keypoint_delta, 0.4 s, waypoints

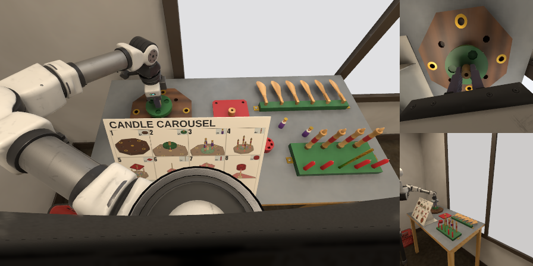R -161 576 471, -1 100 1, -15 -1 99, 19. Base. Head -2 60. Camera 662, 0 87 50, 100 0 0

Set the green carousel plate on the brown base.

R502514498498499519504499483 B500500500
